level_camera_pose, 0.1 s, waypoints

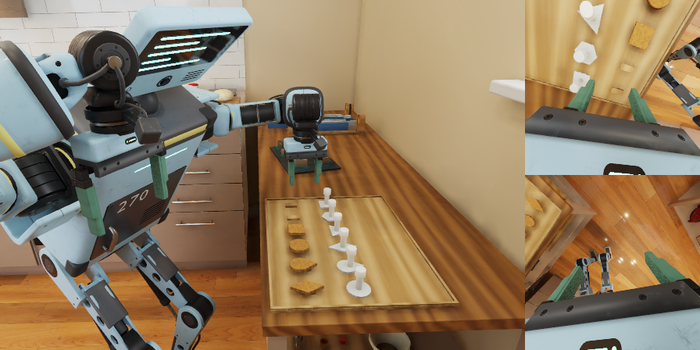R -199 253 470, 0 100 0, -50 0 -87, 110. L 110 426 933, 1 100 0, -99 1 -12, 61. Base. Camera 549, -1 40 92, 100 2 0
R450563367500600500450500413110 L527607483501600500401501488061 B500500500

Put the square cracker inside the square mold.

R450564367500600500450500413110 L527609476500600500401500485061 B501500500
